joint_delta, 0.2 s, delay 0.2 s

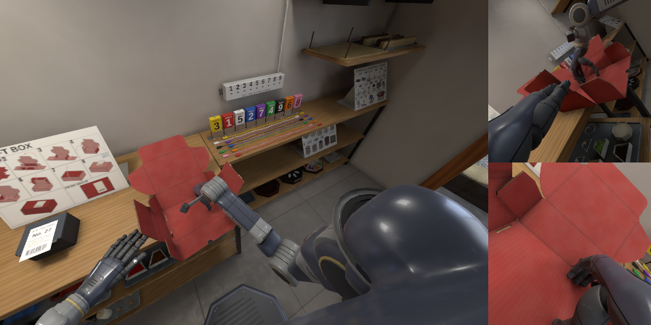R joints -7 17 -16 90 -2 -70 12, 514 -55 837, 0 0 -100, 98 21 0, 65, tips 15 6 124, 21 87 125, 4 85 124, -13 87 122, -28 89 109. L joints 19 -8 21 104 69 -90 -83, 376 214 865, 33 -36 -88, -59 65 -48, 30, tips 56 -104 75, 26 -144 97, 4 -153 102, -18 -145 98, -39 -123 85. Torso joints 612. Base. Head -28 46. Camera 100 -37 1475, 61 -32 -72, -47 -88 0

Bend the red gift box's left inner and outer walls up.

R500496500485501506499498t501502500i500499500m500502501r500500500l500500500 L417502394552415587613501t500500500i502498497m500500499r500500500 B500500500
